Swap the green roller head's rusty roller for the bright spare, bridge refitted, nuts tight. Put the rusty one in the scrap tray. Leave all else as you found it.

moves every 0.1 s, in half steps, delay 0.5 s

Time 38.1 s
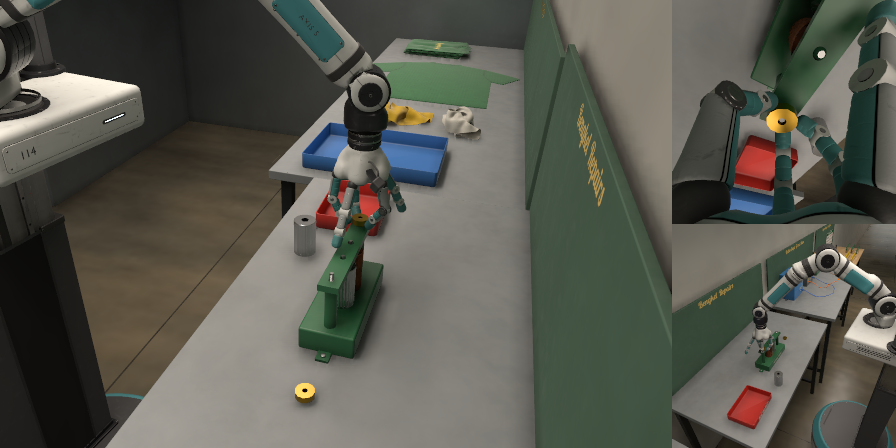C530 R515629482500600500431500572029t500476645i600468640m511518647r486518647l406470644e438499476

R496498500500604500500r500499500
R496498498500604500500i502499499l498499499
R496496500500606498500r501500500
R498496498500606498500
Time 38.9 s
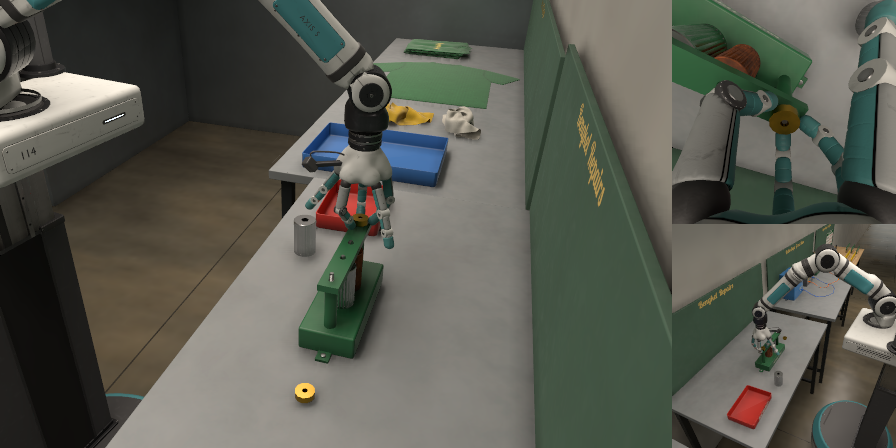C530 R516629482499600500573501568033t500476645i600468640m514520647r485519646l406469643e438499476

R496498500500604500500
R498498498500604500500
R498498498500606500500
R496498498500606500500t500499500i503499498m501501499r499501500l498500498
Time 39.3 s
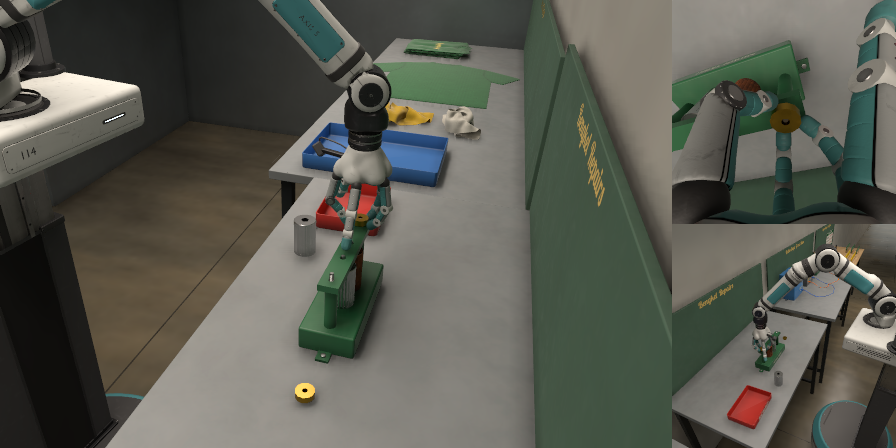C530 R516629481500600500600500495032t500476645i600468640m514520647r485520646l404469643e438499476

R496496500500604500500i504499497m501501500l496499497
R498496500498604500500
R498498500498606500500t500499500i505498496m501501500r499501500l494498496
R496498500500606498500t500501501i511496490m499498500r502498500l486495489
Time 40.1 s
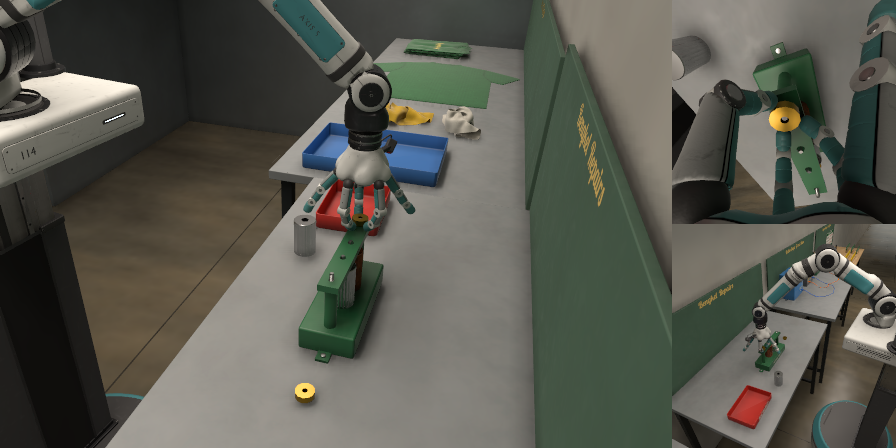C530 R516628482499600500493500400034t500475645i602467639m514521646r485520646l401468640e438499476

Rm497496500r503496500
Rt500502499m499498499r501498499
R498498500500480500500t500510495i502499498m495493495r505493495l503501503
R498498500500438500500t500517492i499500501m492489492r509489492l506502505
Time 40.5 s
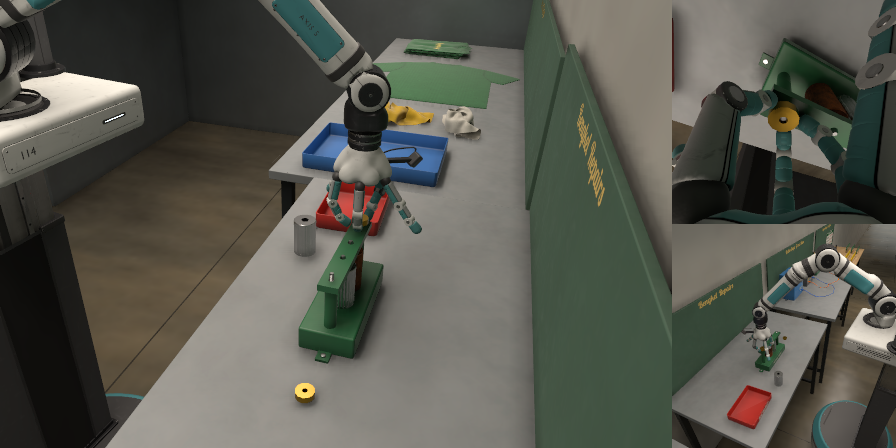C530 R515629482500600500432500427031t500475647i608465634m514519646r486519646l389464631e438499476

R498498500500406500500t500515493i496501503l506502505
R498496500500396500500t500513494i495502504m493490494r508490494l506502505
R496496500500396500500t500511495i495502504r507491494l506502505
R496496500502394500500i494502504l506502505
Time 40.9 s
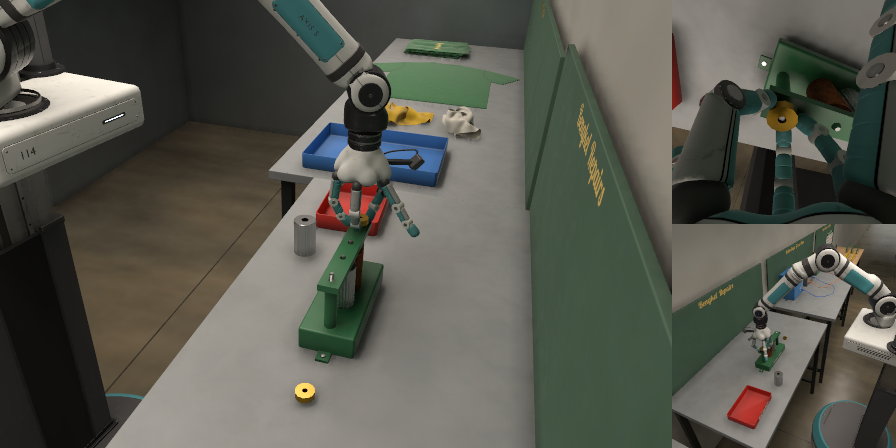C530 R515629481500600500424500435028t500474646i608465633m512516647r488516647l387463629e438499475

R496496500502394500500m493490494l506502504
R496496500500396500500l506502504
R494496500500396500500i496501502l506502504
R494496500500394500500i495502503m493491494l507502504
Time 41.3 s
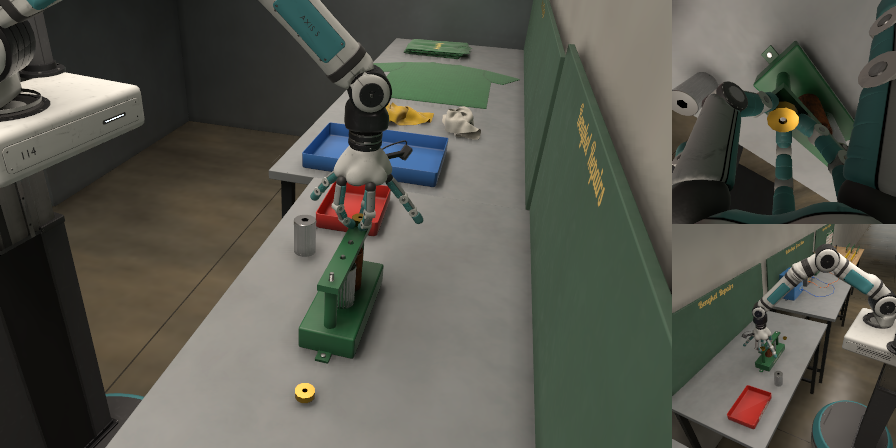C530 R516629481500600499474499403025t500477645i604466636m511516646r489515646l393465634e438500476

R494496500500394502500
R494496500500394502500t500510495i495502502
R494498500502394500500m493489493l503501502
R492496497502396500500
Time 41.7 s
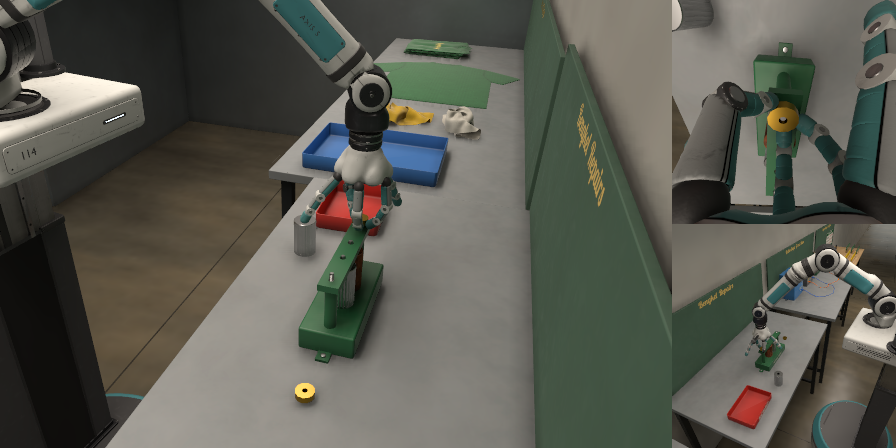C530 R516629481500600499551499414025t500477646i598468641m512516646r489516646l401468640e438499476

R492496497500396502500i498501501l502501501
R492498497500394502500
R492496497500394500500
R492496495500396500500
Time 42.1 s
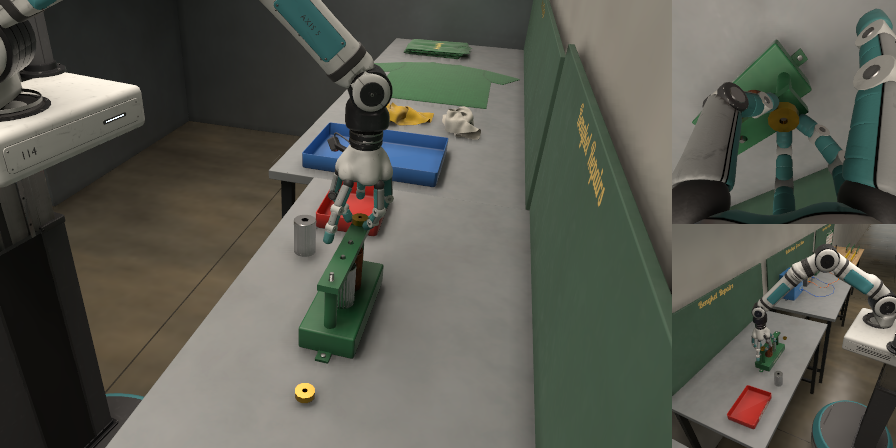C530 R516629482500600499594500467025t500478645i594470643m511517646r489516646l407469643e438499476

R494496496500396500500r508490494l501500500
R494496496500394502500
R494496496500394500500
R494496496500394500500
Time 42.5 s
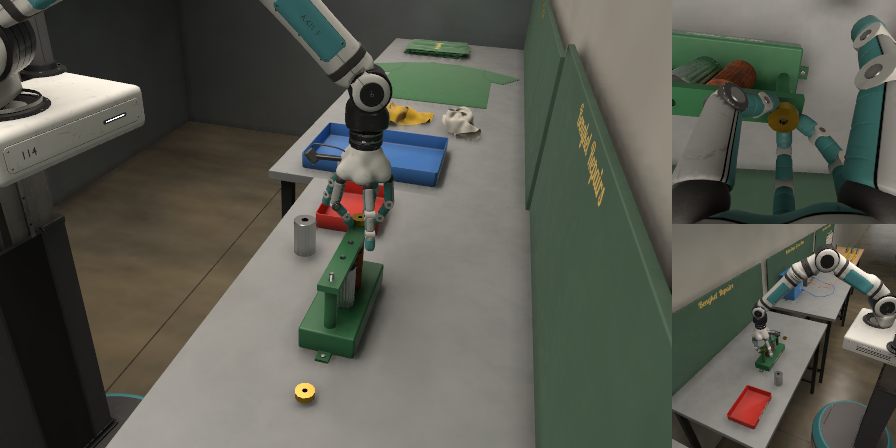C530 R516629482500600500585500553026t500478645i590471645m511517646r488516646l410470645e438499476

R496496496500396500500
R496498496500396500500t500505497m496494496r506494496
R496496496500394500500t500501500m499499500r501499500
R496496496498420500500t500499500m501500500r500501500
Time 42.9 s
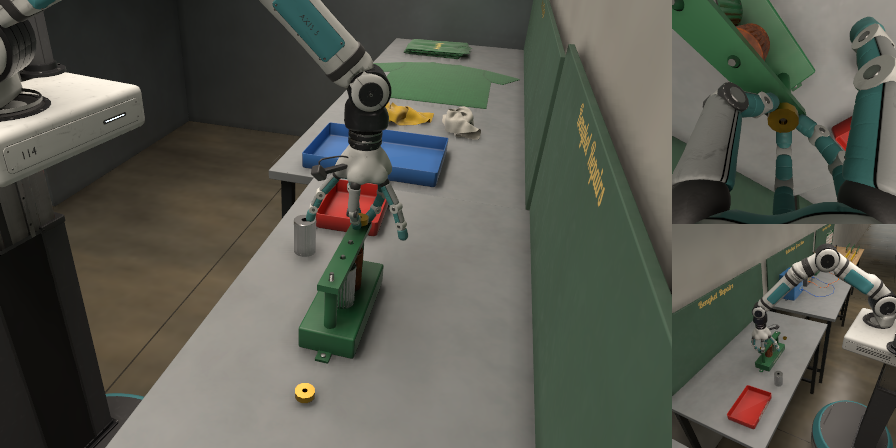C530 R516628482500600500521500598026t500478645i589471645m511517646r488517647l411471645e438499476

R498498496498500500500m501501500r500501500
R498498498500572500500t500499499r500501499
R496498498500602500500m501501500
R498498498500606498500t500498500m502502500r498501499
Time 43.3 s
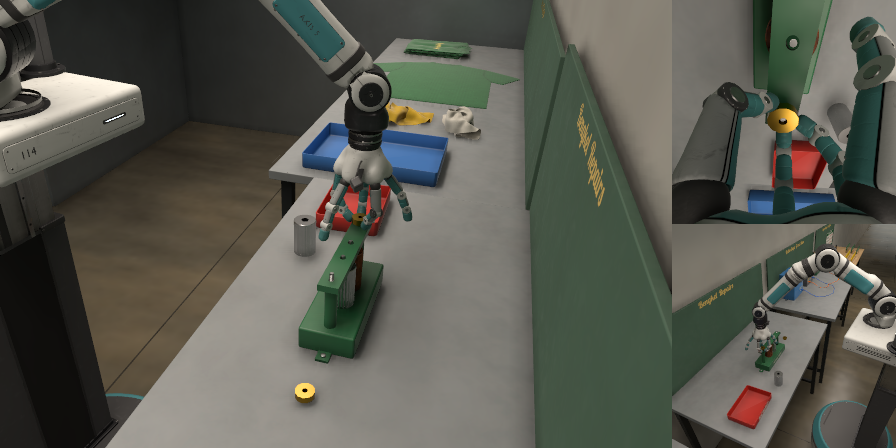C530 R516629482500600500454500589026t500478645i589471645m511517646r488516647l411471645e438499476

R498498498500606498500
R498496498500606500500t500500501
R496496500500606500500t500501500
R496498500500604500500
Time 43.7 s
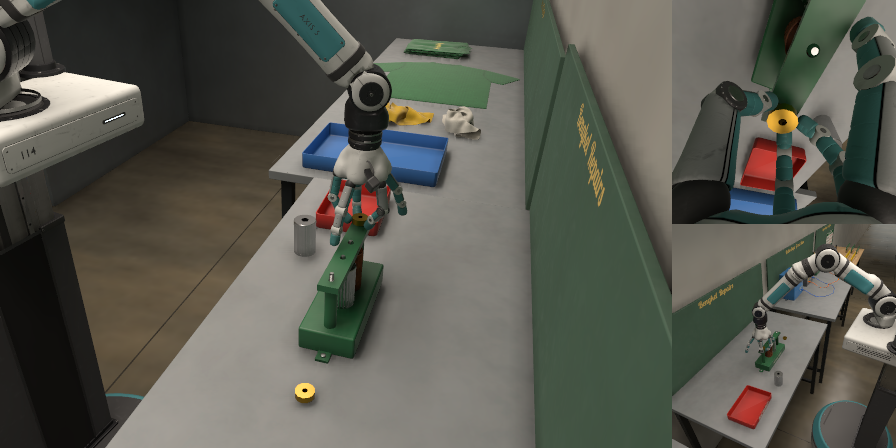C530 R516628482500600500439500579030t500476645i589471645m512518646r487519647l411471645e438499476

R498498500500604500500
R498498498500606500500
R496498498500606500500
R496498498500604500500t500499501i510497495m501501500r499501501l490497495
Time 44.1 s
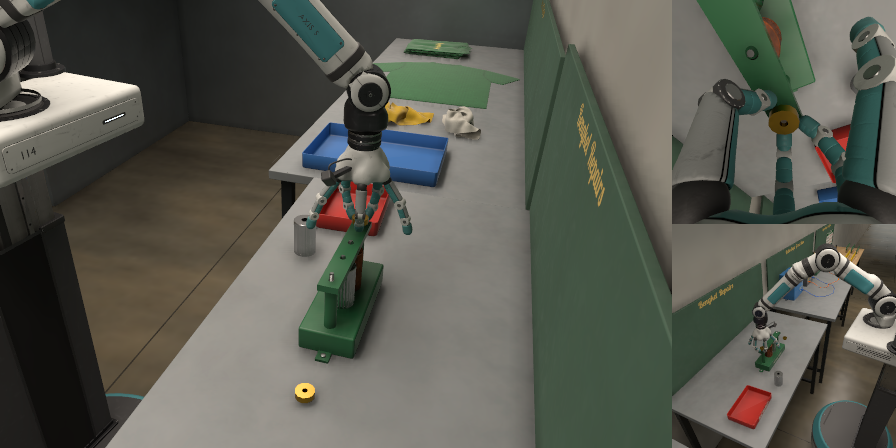C530 R516628481500600500505500600034t500475645i589471645m513520646r485520646l411471645e438499475

R498498500500604500500
R498498500500606500500r499501500
R498498500500606500500t500499500i508497494m501501500l492497494
R496496498500604500500t500499500i510496492l490497492
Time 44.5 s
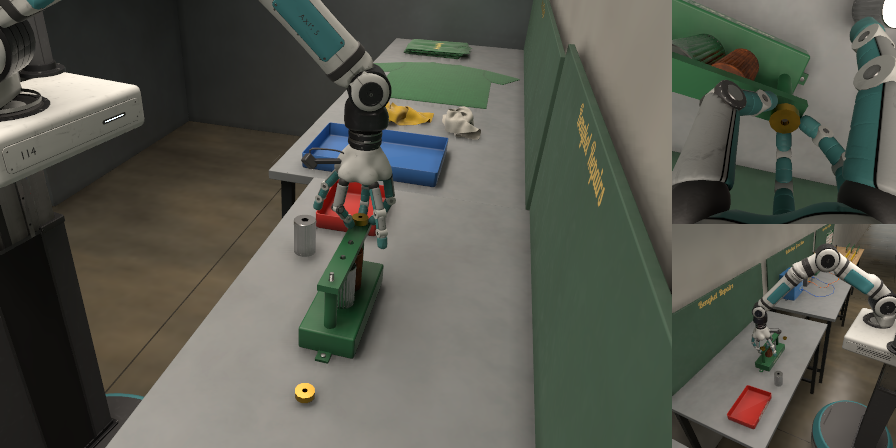C530 R516628482500600500581500559033t500476645i589471645m514520646r485520646l411471645e438499476

R496498498500604500500i511496492l489497492
R496498500500606500500t500499500i508497494l492498494
R498498500498606500500i505498496l495498496
R498496500498604500500i502499498l498499498
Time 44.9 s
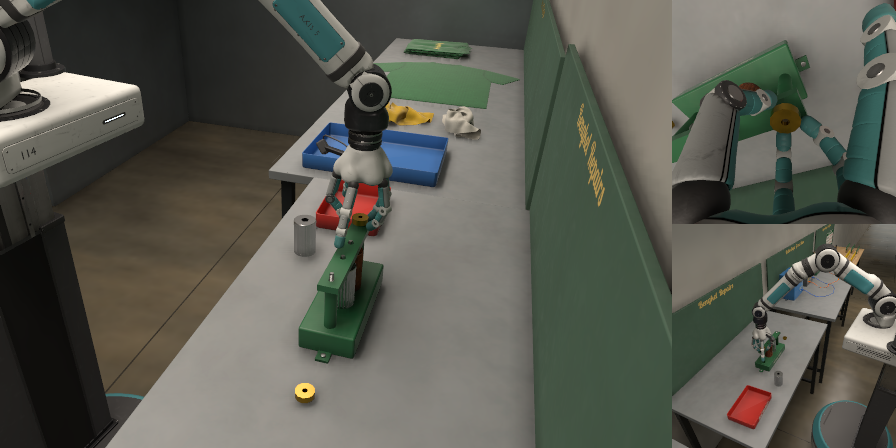C530 R516628482500600500599500483036t500475646i598469641m515521646r484521647l402468641e438499476

R496498498500604498500l497499497
R496498498500606498500i501500499
R496498498500606500500t500501500m499498500r501499500
R498496500500604500500t500504500m498496500r503496500
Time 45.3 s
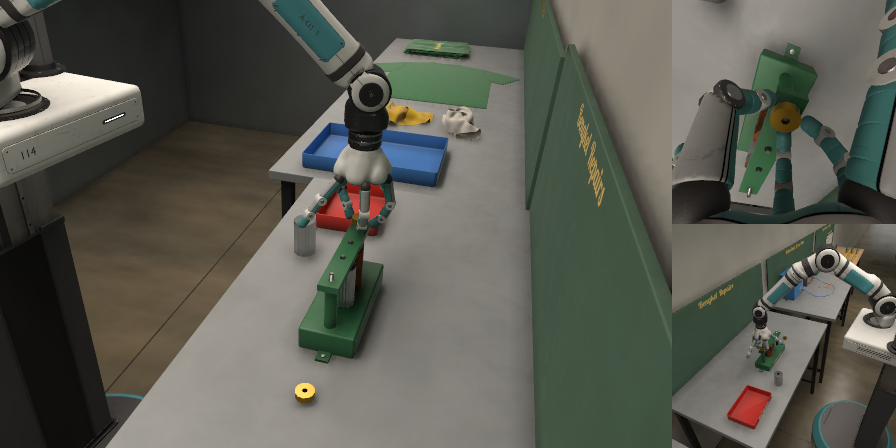C530 R516628482499600500557500418037t500474646i610464632m515522647r484521646l390464632e438499476

R498498500500598500500
R498498500500560500500t500504500m497496500r503496500
R496498498500520500500t500499500m497496500r503496500
Rm497496500r503496500
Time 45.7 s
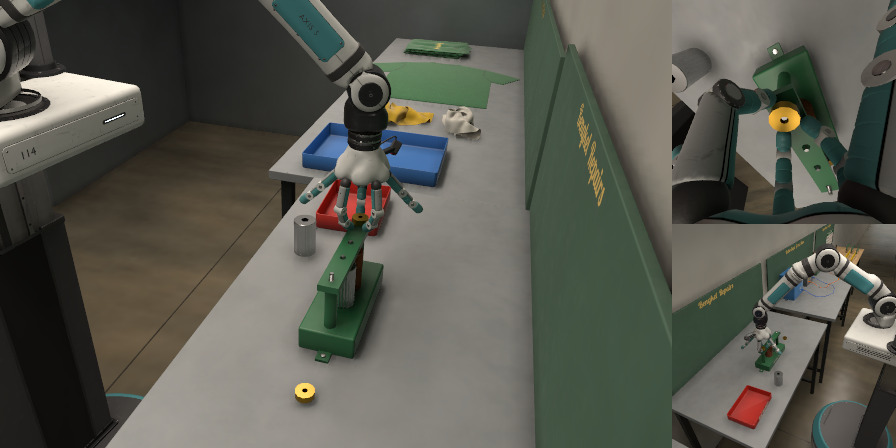C530 R515628481500600500481500402037t500473646i611464631m515522647r484521646l389464630e438499476

Rt500503499m499498499r501499499
R498498500500494500500t500510496i500499500m497496497r503496497l501500500
R498498500500456498500t500514494i497501503m495493495r506493495l504501503
R498498500500416498500t500514493i494502505m494491494r507491494l506502505
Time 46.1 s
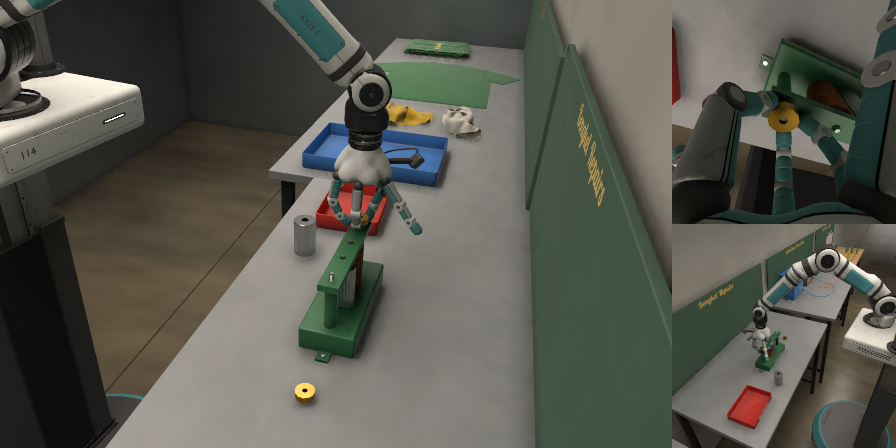C530 R516628482499600500425500434030t500476646i611464631m513518647r487518647l389464631e438499476

R496496498500398500500t500513494i493503506l505502504
R496496498500396500500i494502505l503501503
R496496500500394500500i494502505l502501501
R496496500500394500500l501500500
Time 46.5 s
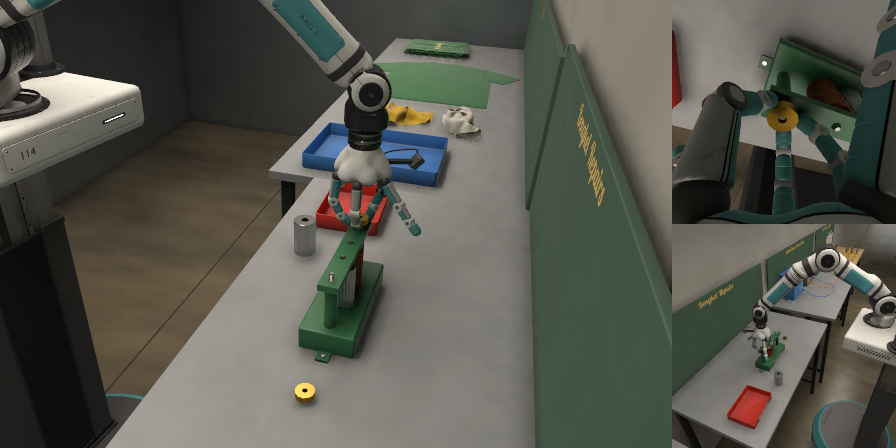C530 R515628481499600500425500434028t500476647i611464631m512516647r487516647l389464631e438499476

R496496500500394500500l502501501
R496496498500396500500m494490494r505491495l505502503
R496496498500396500500l506502504
R496496500500394500500
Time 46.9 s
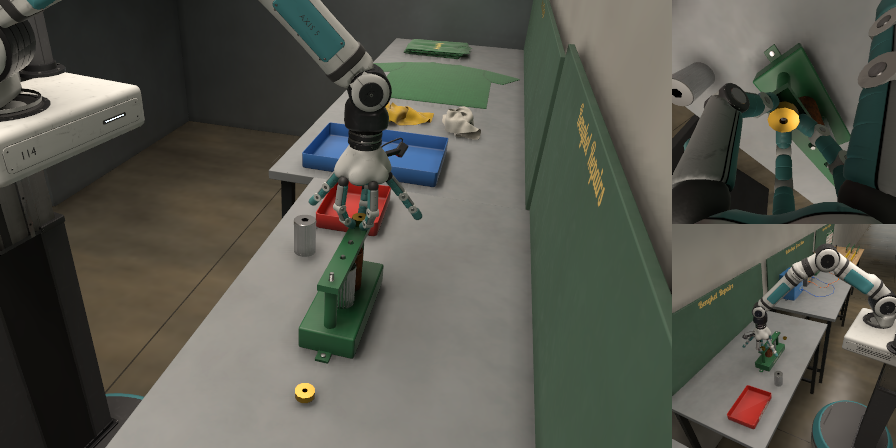C530 R516628481500600500476500403025t500478646i605466636m512516646r488516646l399467639e438499476

R496496500500394502500
R494496498500394502500
R494496498502394500500
R494496498502396500500
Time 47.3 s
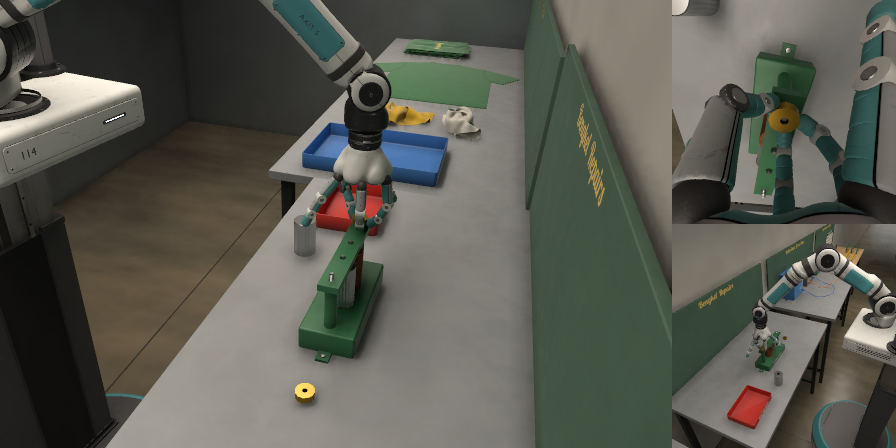C530 R516628482500600500553499415026t500479646i600468640m512517646r489517646l401468640e438499476

R494496498500396500500
R494496498500394500500t500510495m494488494r507489494
R494496498500394500500
R496496498500396500500
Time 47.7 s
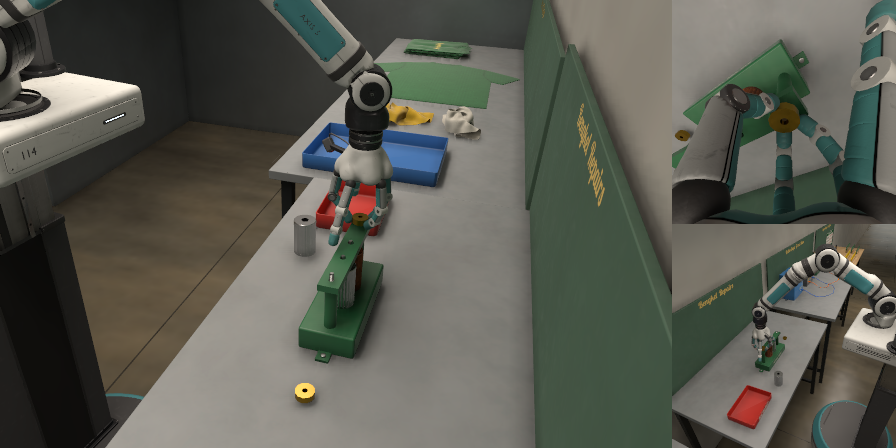C530 R516628482500600499599500488026t500479646i600468640m512518646r488517646l406470644e438499476

R496496498500396500500
R494496498500394500500
R494496498500394500500
R496496496498394500500
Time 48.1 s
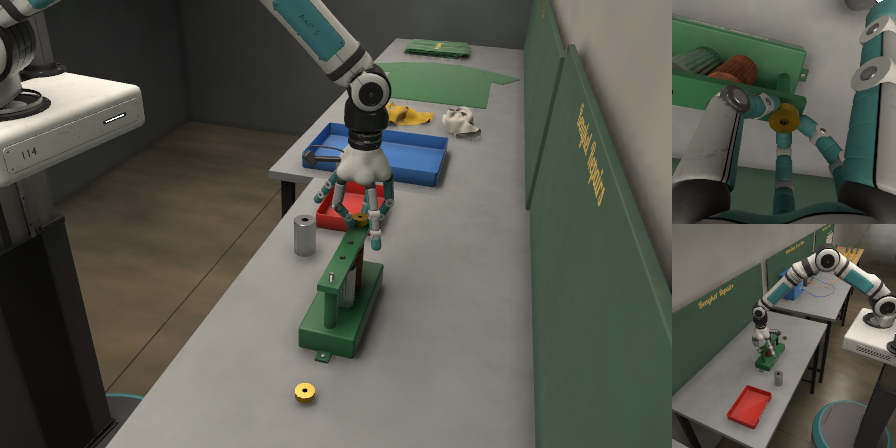C530 R516628482500600500578500563026t500479646i600468640m511518646r487517647l406470644e438499476

R496496496498394500500t500509495m497491495r507492495
R496496498500396500500t500503498m499496498r503497498
R496496496500402500500t500500499m501500500r500501500
R496496496500466500500t500500499m501501500
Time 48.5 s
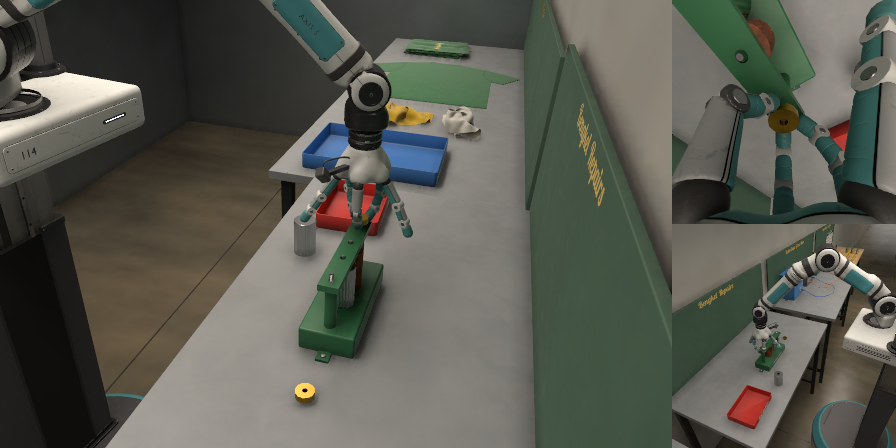C530 R516628482500600500520500598026t500479646i600468640m511518646r487517647l406470644e438499476

R498498498500548500500t500499500m501501500r500501500
R498498498500592500500m501501500r500501500
R498498500500602500500t500498500m501502500r498501499
R498498500500604500500t500497500m502503500r498502499
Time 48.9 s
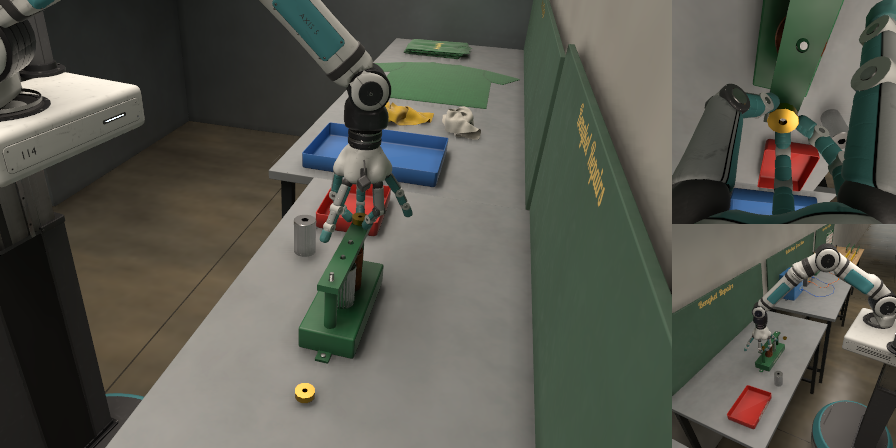C530 R516628482500600500436500577026t500478646i600468640m511517646r486516646l406470644e438499476

R498498500500604500500t500498500r498502499
R496498498500604500500i502499499l498499499
R496496498500602500500t500499500i507498495m502501500r500501500l490497493
R498496498498602500500i506498495l486496490
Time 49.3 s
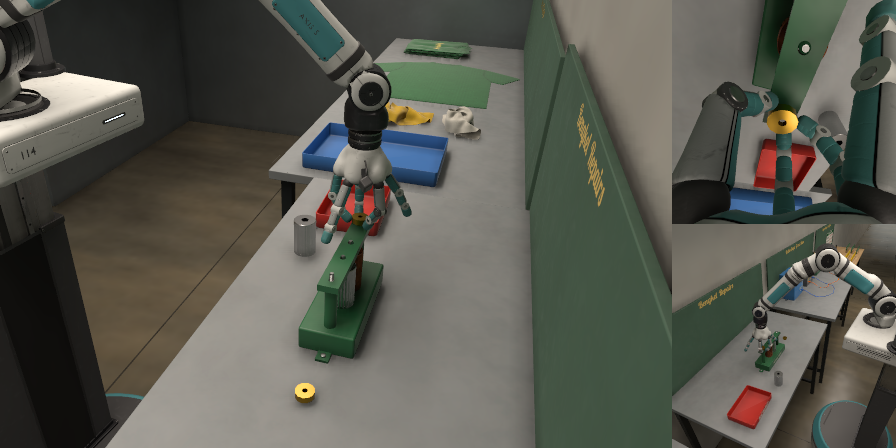C530 R516628481500600500449500586031t500477646i600468640m512519646r486520647l406470644e438499476

R498498500498604500500i504499497l487496490
R496498500500604500500i508497493m501500500l490496492
R496498500500602498500i508497493l493498494
R498498498500602498500
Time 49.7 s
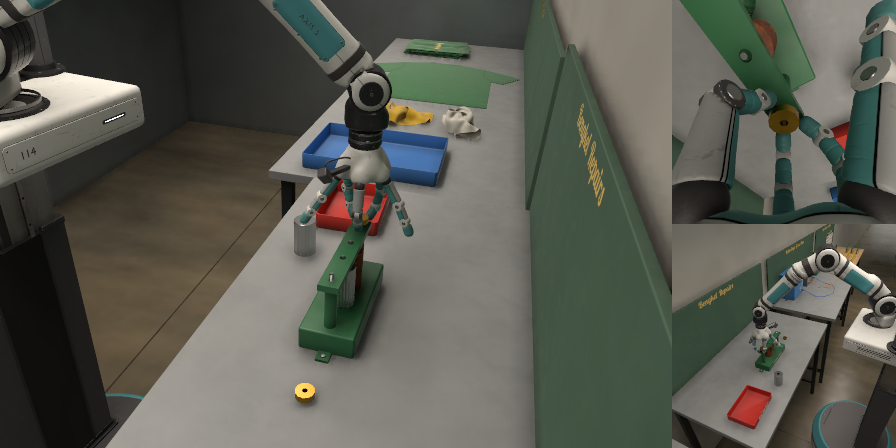C530 R516628481500600500524500597036t500474646i601467640m514522646r483521646l406469643e438499475

R498498500500604500500
R498498498500604500500i503499497l498499497
R496498500500602500500
R496496500500602500500
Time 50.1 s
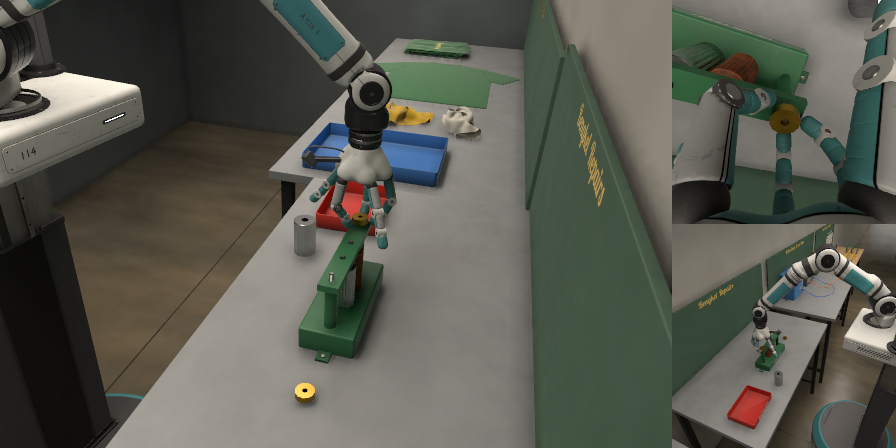C530 R516628482499600500586501552038t500473646i605466636m515522646r484522646l392465633e438499476

R496496498500604500500i503499497
R498498498500604498500
R498498498500602498500l496499496
R498498500500602500500
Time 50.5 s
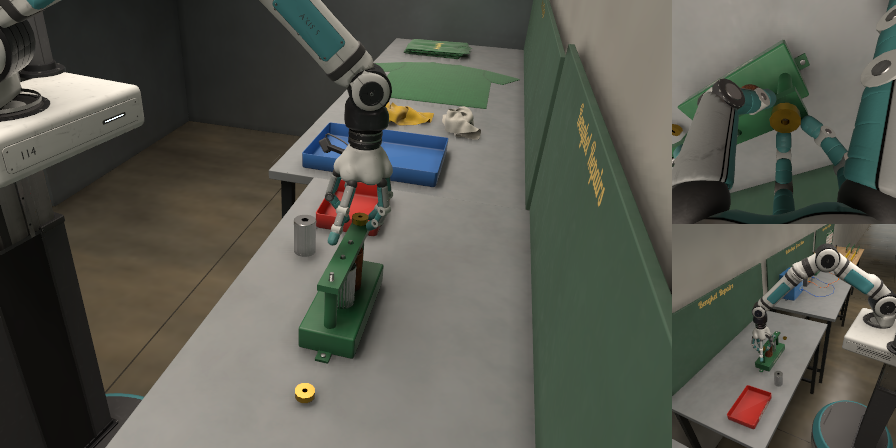C530 R516628482500600500597500476038t500473646i611464631m516522646r484522646l390465632e438499476

R496498500500604500500i501500499m500499500l496499497
R496498500500604500500t500503500m498497500r502497500
R496496500500600500500m498496500r503497500
R498496498500568500500t500504500m497496500r503497500
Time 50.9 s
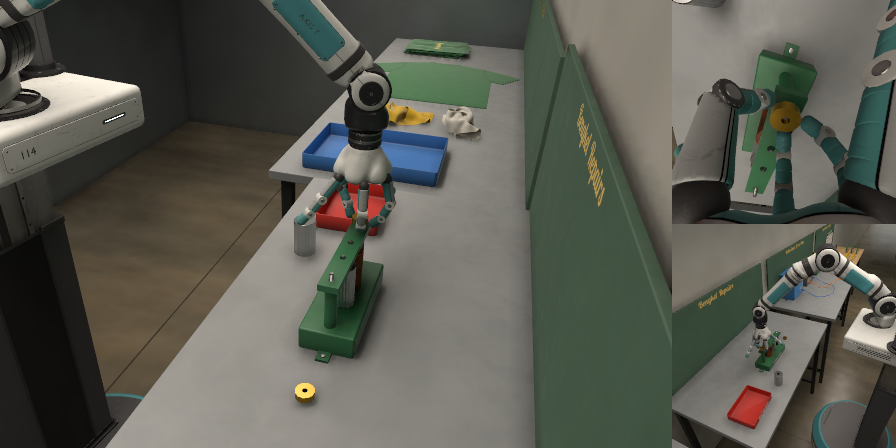C530 R516628481500600500552500415038t500473646i611464631m516522646r484522646l391464632e438499476

R498498498t500504500m497496500r503497500
Rt500499500m497496500r502497500
Rm500500499r502496500
R496498498500498500500m500500499r503496500
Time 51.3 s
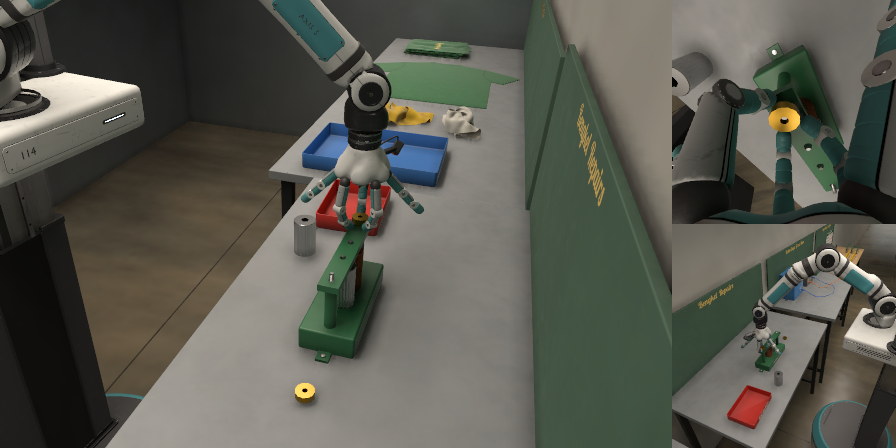C530 R516628482500600500477500403036t500474646i611464631m515521646r484521646l389464631e438499476

R496498500500466500500t500503499m498497499r501499499
R498498500500422500500t500508497i500500499m495494497r503497497l504501503
R498498500500400498500t500509497i496501503m495493497r504496497l506502505
R498498500500398500500t500509496i494502505m495491496r505495496l506502505
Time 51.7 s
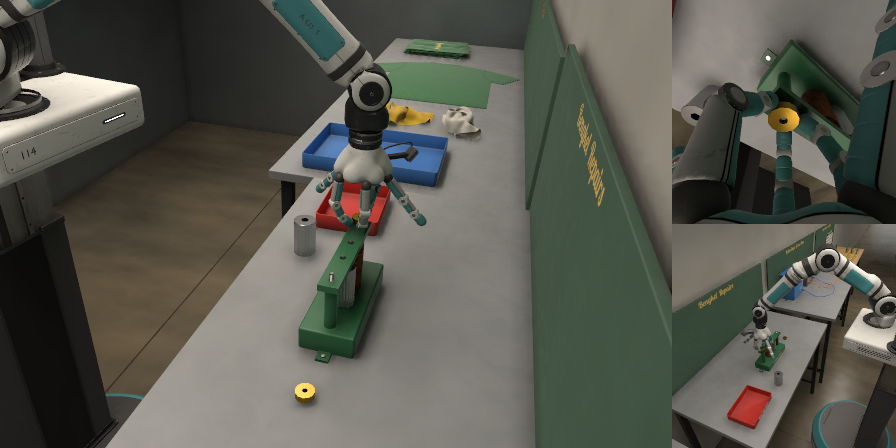C530 R516628482500600500449500414029t500476647i610464632m513518647r487518646l387464629e438499476

R498496500500396500500t500509496i495502504m495490495r506494496l506502505
R498498500502396500500t500510495i497501502m494488494r507493495l506502505
R496498500502396500500t500511495r508492495l506502504
R496496500500396500500i500499500l506502504
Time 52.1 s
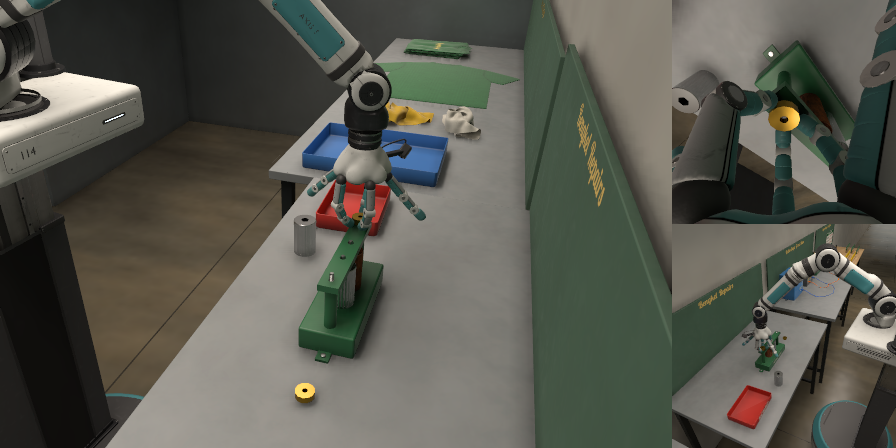C530 R515628481499600500475500403027t500476646i610464632m512518647r487516646l388464630e438499476

R496496500500396500500i502499499m494487493l507502504
R496498500500396500500l507502504
R494498500500396500500i501500499l507502504
R494498500500396500500l506502503
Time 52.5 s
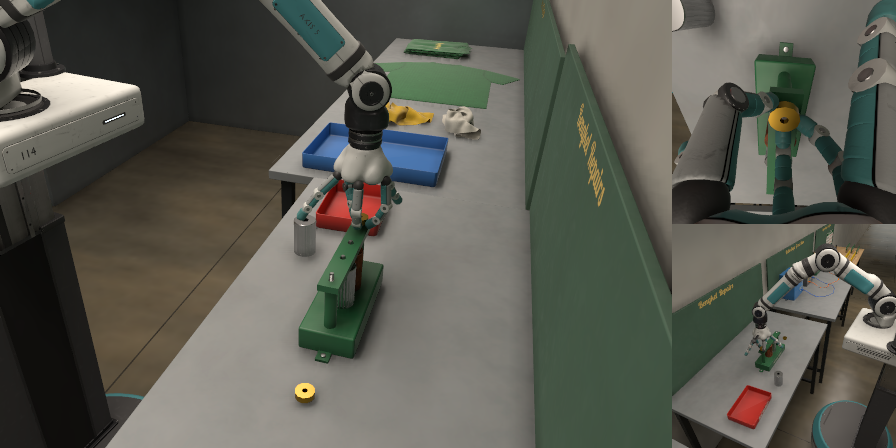C530 R516628481500600500551500414026t500478646i600468640m511518647r488516646l395466636e438499476

R494498500500396502500i499501501l506502503
R494498500500396502500i497501502
R492498499500396502500
R492498497500396500500i499500500r508492494
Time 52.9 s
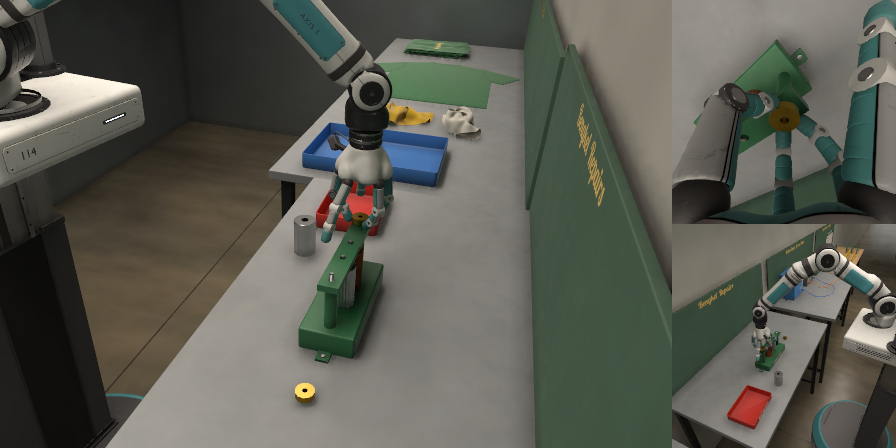C530 R516628481500600500597500475026t500478646i599467640m511518647r488516646l403469641e438499476

R492498497500396500500t500510495
R492498497500398502500i499500500m494486493r509492494
R494498498500396502500i496501502
R494498496500396500500
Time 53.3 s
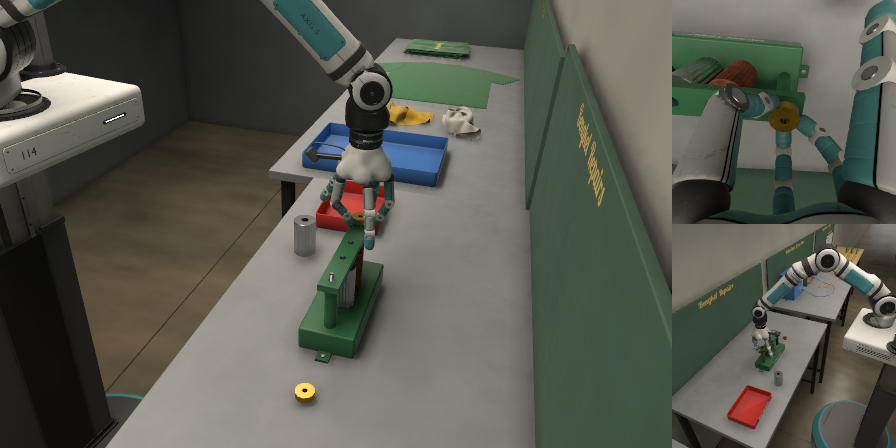C530 R516628482500600500586500551026t500478646i599468641m511518647r488516646l410471644e438499476

R494496496500396500500i496502502
R494496496500396500500
R494496496500396500500i497501501r509493495
R494496496500396500500i497501501
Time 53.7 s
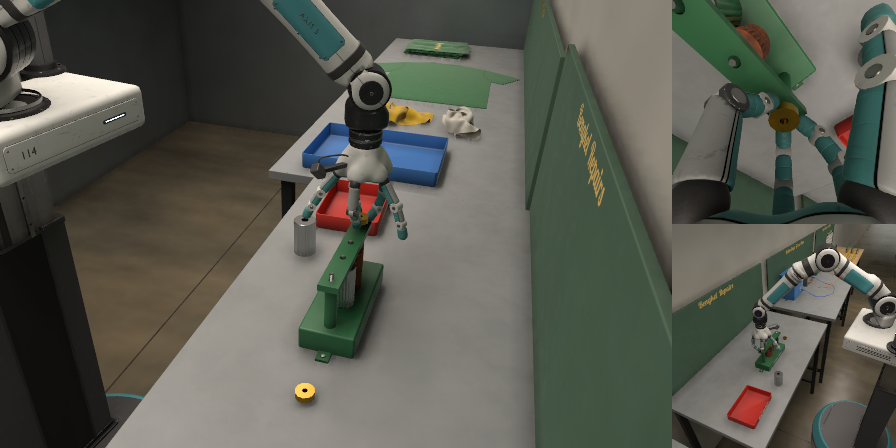C530 R516628482500600500534500594026t500478646i597468641m511518647r487516646l411471645e438499476

R496496496500396500500
R496494496500400500500
R496492496500432500500
R498490496
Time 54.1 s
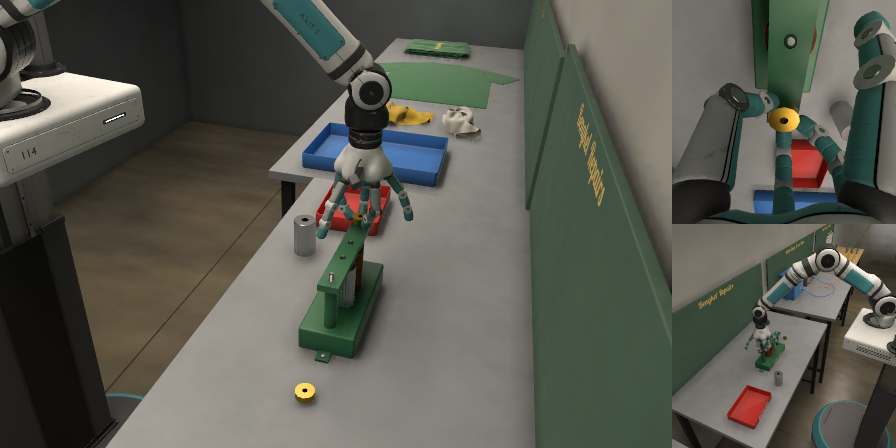C530 R516628482500600500449500586026t500478646i592470644m510518647r488516646l411471645e438499476

R498492496500496500500
hold
hold
R498472496500506500500m494487492r506493495
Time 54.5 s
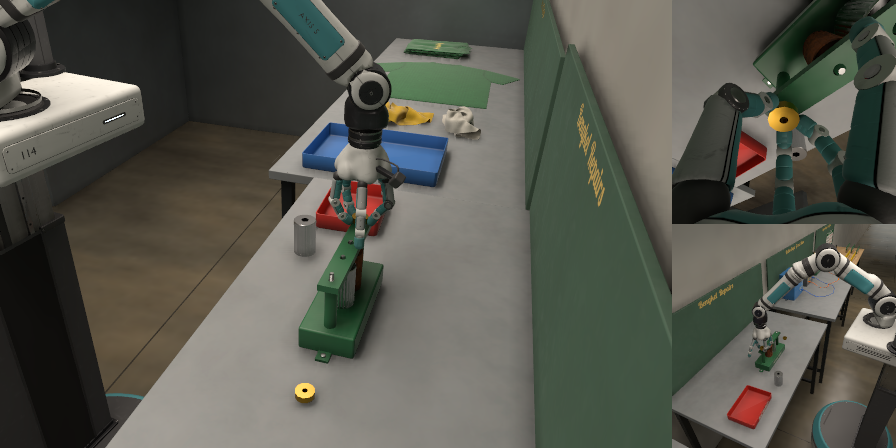C530 R516628482500600500406500534026t500478646i589471645m511517647r488516646l411471645e438499476

R496448494500516500500
R487432481498540498500
R474432464498564500500t499512494m493488493r505494497
R460446443500580500500
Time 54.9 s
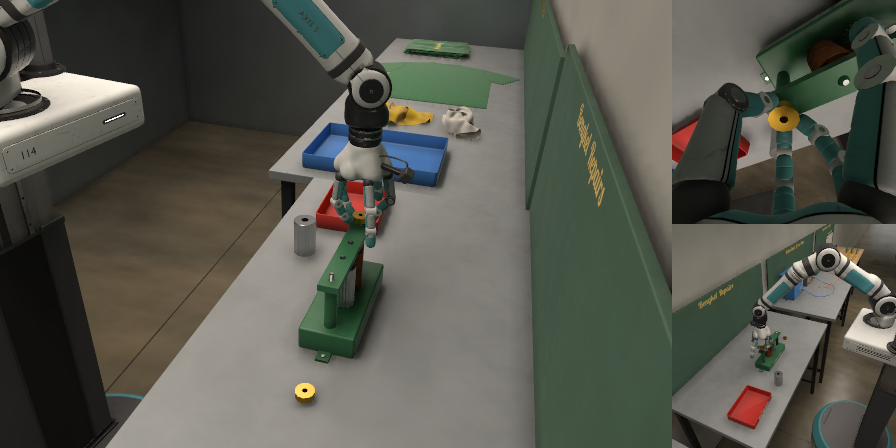C530 R516627482500600500401499513025t500477646i589471645m511517647r489516646l411471645e438499476

R451466425500588500500
R444486414500590500500
R442502412500592500500
R442514414500592500500
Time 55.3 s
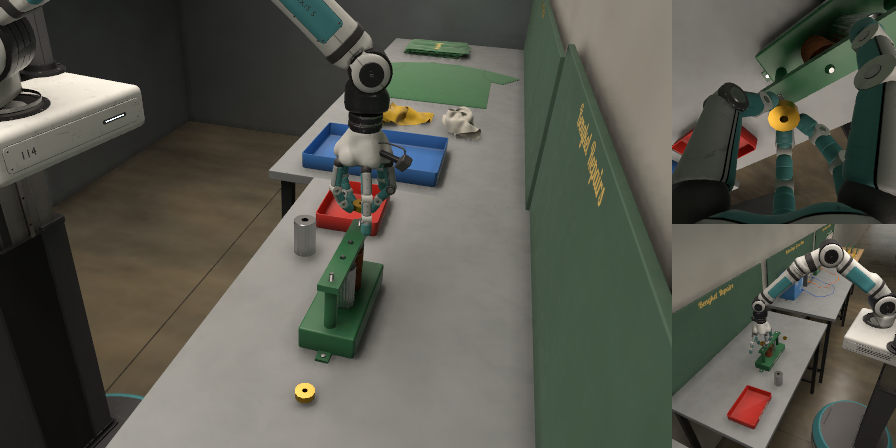C530 R515620481500600500403500522025t500477646i589471645m512516646r489515645l411471645e434493475

R443522416500592502500
R445530418498592502500
R445538418498592500500
R447546422498592500500
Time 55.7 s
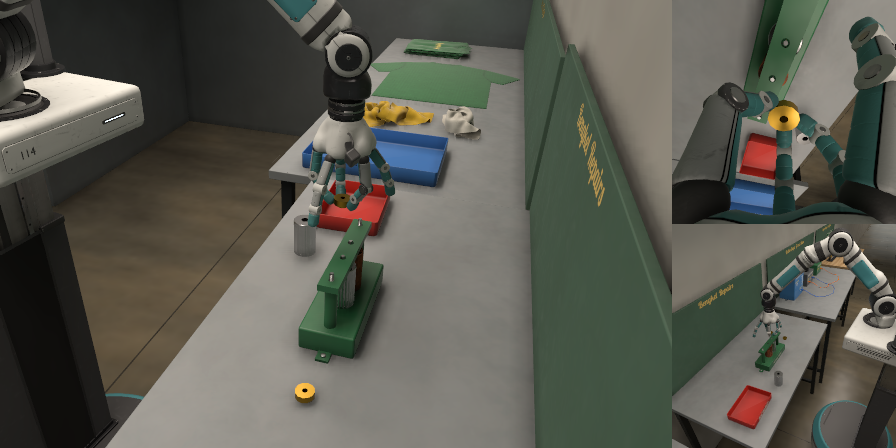C530 R505611465500600500440500580025t500477646i589471645m512516646r489515646l411471645e425484468

R449552424500592500500
R453558429500590500500
R454566435498590500500
R460574441498592500500
